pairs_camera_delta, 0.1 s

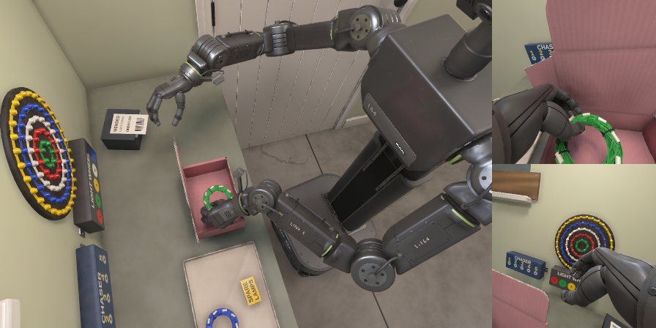R -198 -106 805, -20 90 38, -85 3 -52, 30, tips 13 18 105, 18 61 105, 3 60 105, -10 61 102, -23 63 92. L -105 125 922, -45 -2 89, 71 -62 34, 13, tips 12 -25 104, 20 -50 105, 5 -51 105, -9 -36 47, -18 -35 43. Base. Camera 1005, 5 -43 -90

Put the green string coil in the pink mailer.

R: position x=+0 y=+0 z=+0 rotation rx=+0.0 ry=+0.0 rz=+0.0 grip=+1 thumb thumb_x=+0 thumb_y=+0 thumb_z=+0 index index_x=+0 index_y=+0 index_z=+0 middle middle_x=+0 middle_y=+0 middle_z=+0 ring ring_x=+0 ring_y=+0 ring_z=+0 | L: position x=-22 y=-55 z=+28 rotation rx=+0.0 ry=+0.2 rz=+0.3 grip=-13 thumb thumb_x=+2 thumb_y=-14 thumb_z=-4 index index_x=-1 index_y=+7 index_z=-2 middle middle_x=+0 middle_y=+6 middle_z=-3 ring ring_x=+0 ring_y=+1 ring_z=+0 little little_x=+1 little_y=+1 little_z=+0 | base forward=+0 left=+0 turn_left=+0.0
